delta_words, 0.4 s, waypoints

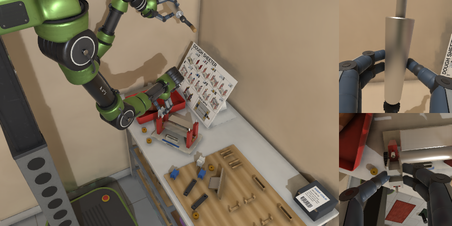R -40 1070 1153, 2 100 -2, 84 -3 -53, 18, tips 0 -18 144, 12 17 146, -12 17 146. L 18 633 1347, 94 17 31, -16 99 -5, 29, tips 0 24 144, 12 -22 146, -12 -22 146. Base. Camera 1223, 0 69 73, 100 0 0

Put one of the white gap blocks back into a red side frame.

R left 1 down 44 close 15t500512496i500489496m500489496 L up 1 tipaway 0 close 15t500470486i500525490m500525490 B500500500
